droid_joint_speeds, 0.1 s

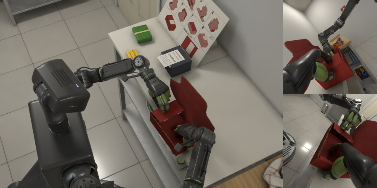R joints 72 25 -79 81 101 -64 -50, 481 -9 866, 0 1 -100, -13 99 1, 70, tips 15 4 124, 24 91 125, 6 87 124, -10 41 65, -22 40 58. L joints 21 40 -13 101 107 -71 -60, 441 154 923, 12 -56 -82, -17 80 -57, 32, tips 16 -27 123, 23 -73 125, 6 -74 124, -10 -40 64, -21 -39 58. Torso joints 397. Base. Camera 89 -696 2244, 18 58 -80, 95 -32 -2

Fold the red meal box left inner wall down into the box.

[0.00, 0.00, 0.00, 0.00, 0.00, 0.00, -0.01, 0.29, 0.000, 0.000, 0.000, 0.000, 0.000, 0.000, 0.000, 0.000, 0.000, 0.000, 0.000, 0.000, 0.000, 0.000, 0.000, 0.33, 0.11, -0.35, 0.15, -0.44, -0.10, 0.48, 0.97, -0.016, 0.173, 0.057, 0.008, -0.073, 0.021, 0.001, -0.070, 0.028, 0.000, 0.000, 0.000, 0.000, 0.000, 0.000, 0.000, 0.000, 0.000, 0.00]
